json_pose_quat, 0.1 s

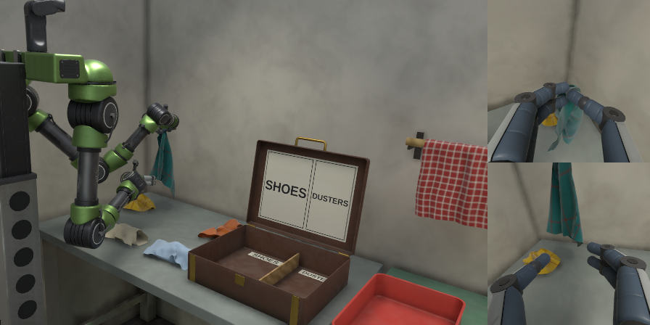R 511 25 1003, 92 34 -22, 35 -94 0, 56, tips 0 -37 145, 12 36 147, -12 36 147. L 673 79 1201, 45 77 -45, 87 -50 0, 0, tips 0 7 143, 12 -8 145, -12 -7 145. Base. Camera -730 -1378 1532, 80 56 -23, 58 -81 5
{"right": {"position": [0.511, 0.025, 1.003], "rotation": [0.111, -0.768, -0.136, -0.615], "gripper": 0.056, "thumb": [0.000, -0.037, 0.145], "index": [0.012, 0.036, 0.147], "middle": [-0.012, 0.036, 0.147]}, "left": {"position": [0.673, 0.079, 1.201], "rotation": [0.260, -0.738, -0.427, -0.453], "gripper": 0.000, "thumb": [0.000, 0.007, 0.143], "index": [0.012, -0.008, 0.145], "middle": [-0.012, -0.007, 0.145]}, "base": [0.000, 0.000, 0.000]}

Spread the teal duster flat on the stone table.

{"left": {"thumb": [0.000, 0.001, 0.140], "index": [0.012, -0.003, 0.143], "middle": [-0.012, -0.002, 0.142]}}
